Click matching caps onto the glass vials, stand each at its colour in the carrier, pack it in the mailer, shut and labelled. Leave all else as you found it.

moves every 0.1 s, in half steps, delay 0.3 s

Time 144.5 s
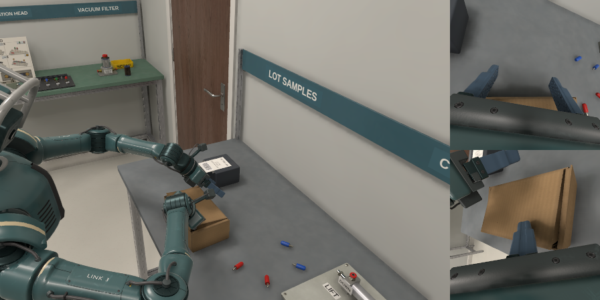C530 R481694477512570570568546443000e476651364 L499688513571570511538475411088e391657536

R497484499 L479500538474478490460
R497458499 L477504539474478490463
R500440500 L475506540475476487500
R500446500 L475506540475476487500
R500468500 L475508540475476489500e462510512
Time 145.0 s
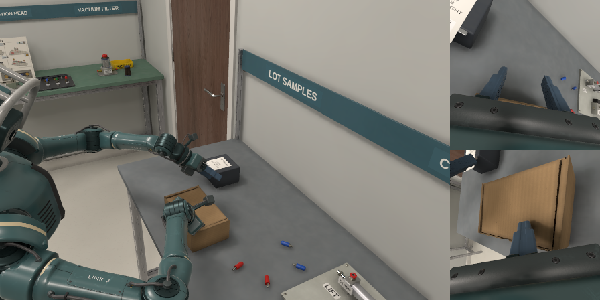C530 R480695476512571570568546442000e476649363 L495685522575565510552451430051e382660540

L477508539475476489500
L476508537474476490500
L476508537474476490500
L477506539475476489500
R500500500 L475508540475476487500
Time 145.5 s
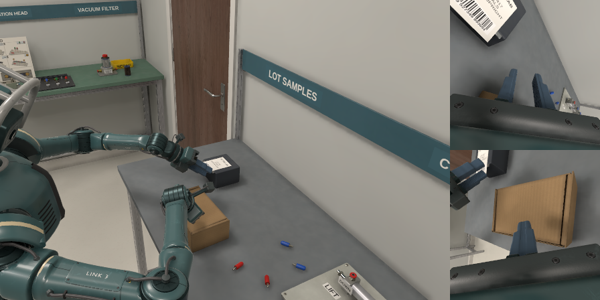C530 R480685476512571570568546442000e476646363 L488687533580559513558431456028e371664543

L474508538475476487500
L476508537475476489500
L480510536475476489500
L484514535475478489500e477508501
L488520535474478490500
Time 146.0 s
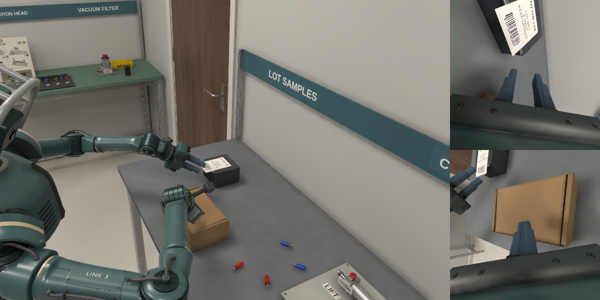C530 R480685476512571570568546442000e476646363 L482688543583554517556418487028e362668544

L496526533475478489500
L505530522480482492500
L511528513487486494500
L509516508492492496500
hold
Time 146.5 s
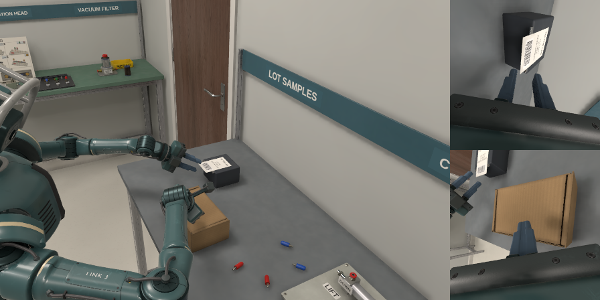C530 R480685476512571570568546442000e476646363 L479694552584550522547414517028e359673542

hold
hold
hold
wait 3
L509500508500498500488
L518500511
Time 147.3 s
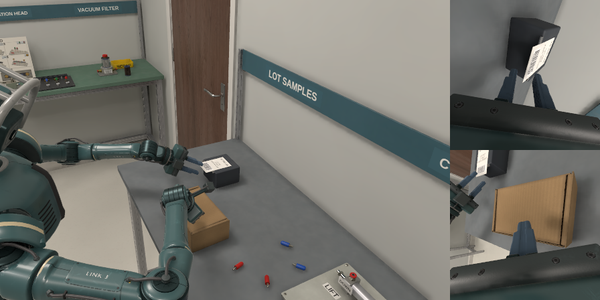C530 R480685476512571570568546442000e476646363 L480696553584549524544413524028e360675541

L522502510
L517504507
L509502503
hold
hold
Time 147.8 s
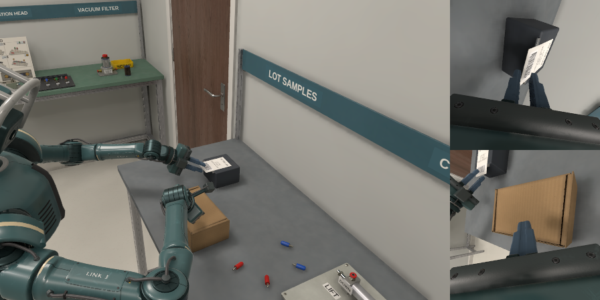C530 R480685476512571570568546442000e476646363 L484697555583549525544413524016e364675540

L501500502501500502484
hold
L500500500
hold
L497508499
L495518497499498503500
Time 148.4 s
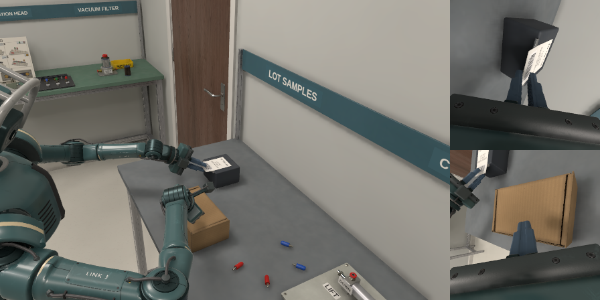C530 R480685476512571570568546442000e476646363 L485696555583550525545414524003e364675540

hold
hold
hold
R509490495 L500496500
R519482488 L503476501
